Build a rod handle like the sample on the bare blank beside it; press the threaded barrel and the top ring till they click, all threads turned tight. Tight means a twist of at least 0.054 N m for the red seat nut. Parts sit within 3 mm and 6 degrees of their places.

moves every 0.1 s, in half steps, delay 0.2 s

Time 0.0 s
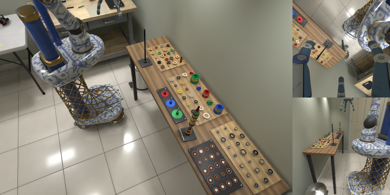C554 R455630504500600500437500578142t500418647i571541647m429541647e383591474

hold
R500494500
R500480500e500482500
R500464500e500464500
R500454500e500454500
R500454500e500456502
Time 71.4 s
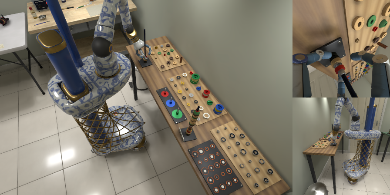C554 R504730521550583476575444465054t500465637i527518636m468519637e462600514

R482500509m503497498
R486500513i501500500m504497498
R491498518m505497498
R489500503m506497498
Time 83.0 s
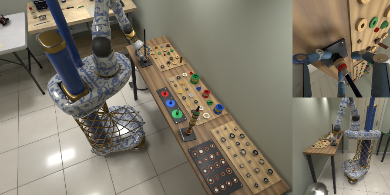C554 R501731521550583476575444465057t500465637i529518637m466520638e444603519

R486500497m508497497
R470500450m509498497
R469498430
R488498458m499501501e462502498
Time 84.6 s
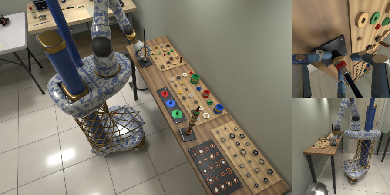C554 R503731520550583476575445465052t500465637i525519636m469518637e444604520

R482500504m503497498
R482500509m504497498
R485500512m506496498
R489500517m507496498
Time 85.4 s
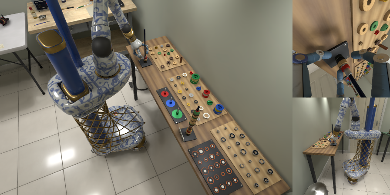C554 R499731523550583476575444465057t500465637i530517636m464517637e442604520

Rm513498496
R505498494m514499496
R511496474503498506500m515499496
R517494464504498509500
R517494464503498508500m510503498
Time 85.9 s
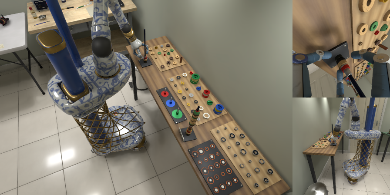C554 R499731523550583476575444464056t500465637i530517636m465515636e442604520

R511496474502496505500m506505499
Rm503504500
R502498496m494502502
Rm492501503
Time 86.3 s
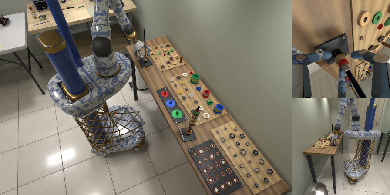C554 R501730517546586479579450464049t500465637i530517636m478516633e444601517

Rm492500502
hold
Rt500502498i498499497m500499497
R498500499500494500500t500510496i493496497m506496497
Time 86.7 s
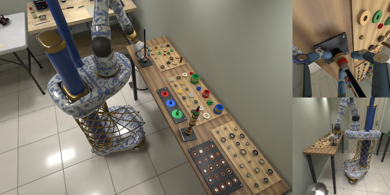C554 R502730516546586480579450465053t500465637i530517636m472517636e444601517

R498500499500490500500t500512496i490494497m510494497e492498498
R499498497500486500500i491495499m509494499e489500499
R501498498500486500500i491495499m510494499
R501500498500488500500t500502500i489494499m511494500
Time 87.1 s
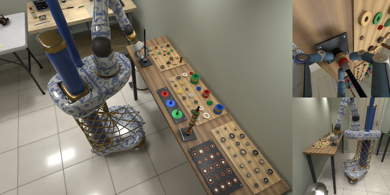C554 R501730516547586481580450468040t500473634i525514634m475514633e443601517

R500500500500490500500t500506500i499500499m505498500
R500500500500490500500t500511500m499501499
R500500500500492500500t500500499i495497496m505498496
R503500499500494500500t500502497i489493494m510495494
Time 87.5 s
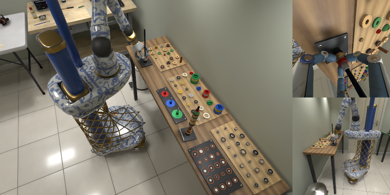C554 R501730516548587485583450475026t500479633i519511635m483509634e439601518

Rt500504494i485491491m515492490
R500500500t500507494i485493491m515493490
Rt500507496m515495491
R500500500500508500500
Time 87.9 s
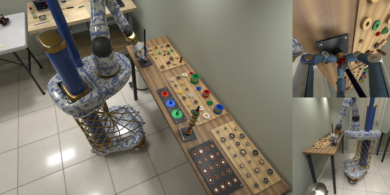C554 R501730516548587488584450479024t500480632i519509633m483507633e436602518

R502500501500518500500t500505499i485495492
R502500501500526500500
R502500501500528500500i484495491m515494490
R502502501500528500500t500504498i484496491
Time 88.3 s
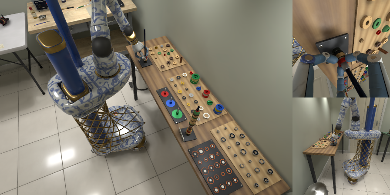C554 R501730516547587485583451474022t500481630i519508633m483508633e440601517

R502502501498528499500
R502500501498528499500m515494490
R502500501500524500500
R500500500500516500500i484497491
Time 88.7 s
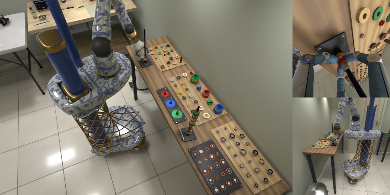C554 R501730516543587476576450458023t500481630i518508633m483509633e449600516

hold
Rt500504499m516494490
hold
Ri483498492
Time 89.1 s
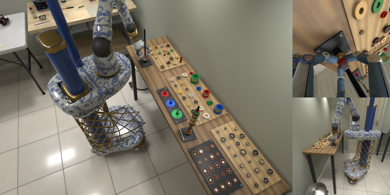C554 R501730516540587470570450449023t500481630i518508633m483508633e453600516

hold
hold
Rt500502504i493499496m506498495
Rt500504505i505503501m496503500
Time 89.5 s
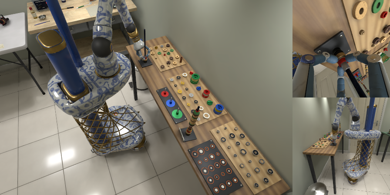C554 R501730516540587470570450449023t500482630i518509633m483508633e453600516

Ri507505504m493506504
Rt500505503i508505504m493506504
Rt500505501i505503503m494505503
Rt500505498i502501502m497502502
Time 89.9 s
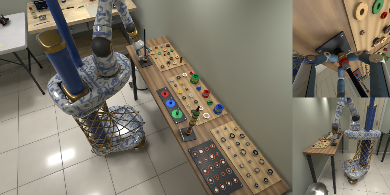C554 R501730517540587471570450449030t500483635i523513636m478512635e453600516

R507502495t500502498i500500502m498500502
Rt500497499i500500502
Rt500494500i500500502m499499502
Rt500494500m499500502
Rt500496499
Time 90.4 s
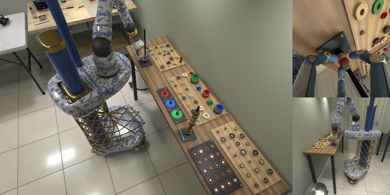C554 R501730517540587471570450449036t500482635i527515639m473515638e453600516

Rt500500499
R497500501t500505498i497498502m504498502
R489498508t500506499
R480494517t500504500i496498501
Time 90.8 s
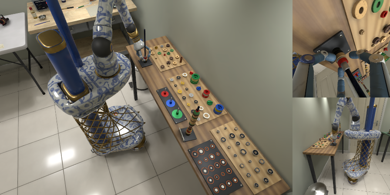C554 R501730516540587470570450449041t500477635i527515640m472515640e453600516

R473490531504500502500t500502501i496498501m504499501
R473488547504498505500t500500501m503499501
R491486565507496513500t500499502i498499501m502499501
R513484579512492520500t500498504i500500502m501500502
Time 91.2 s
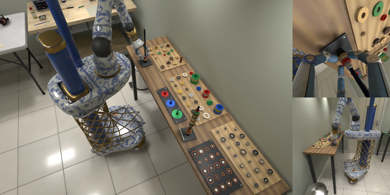C554 R498729520540587471570451449031t500482634i523513642m476513642e451599516

R540484584518490525500t500498505m500500502
R557484586519488528500t500497505i501501502m499501502
R569482584518488530500t500497504i502501502m498501502
R575482582518488530500t500496504i502501502m498501502
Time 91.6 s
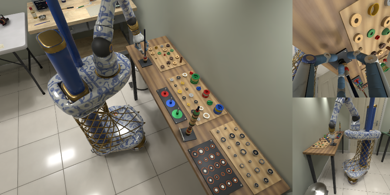C554 R499726536530593480578464449031t500480639i522512644m478513644e462597512

R573482576517488527500t500496504i502501501
R567486571517488524500t500495504
R555500554514490521500e576548481
R545512535510494516500e561548487
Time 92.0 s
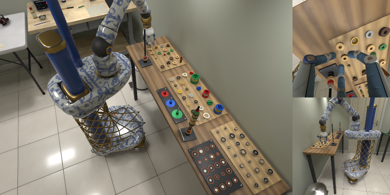C554 R513722553511599493587486453037t500476644i524514646m476514647e483602506

R528522512t500499500
R512524495503498504500
R504520488
R500514491
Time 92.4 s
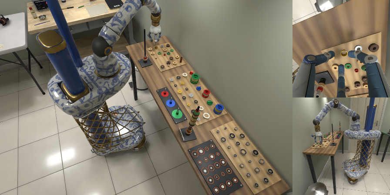C554 R522724561500600499590500457040t500472647i525514646m476514647e495611504

R500506496
hold
hold
R500500500
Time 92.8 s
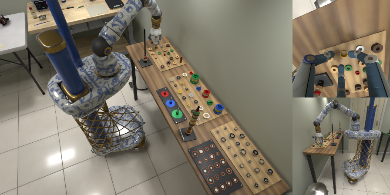C554 R522727559499600500591500458041t500472646i525514646m476514647e496612504

R500502500
R500514500
R499526502
R499530502
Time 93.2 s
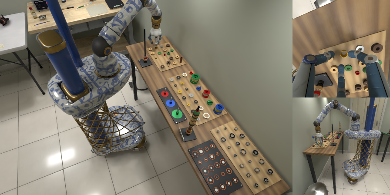C554 R523727559500600500591500458041t500472646i525514646m476514647e496612504

R498530499
R501524498
R500516500
R500508500
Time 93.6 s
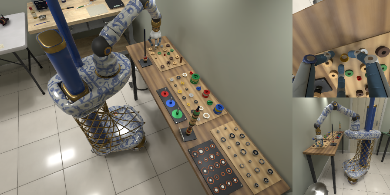C554 R522733560499600500591500458041t500472646i525514646m476514647e497616505

hold
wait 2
Ri497498501m503498501
hold
Ri497498501m504498500
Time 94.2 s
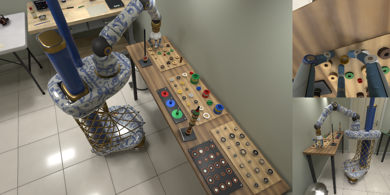C554 R523736560500600500591500458041t500472646i525514646m476514647e497618506

Ri496498500m505497499
Ri495498500m505497499
Ri495498499m505497499
Ri495498499m505497499
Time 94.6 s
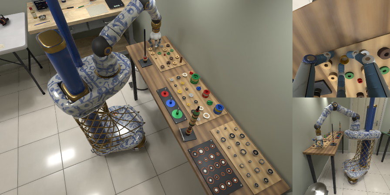C554 R523736560500600500591500458034t500472646i521512647m480511647e497618506

Ri494498499m505498499
Rm506499499
Rm507500499
Rm509500498
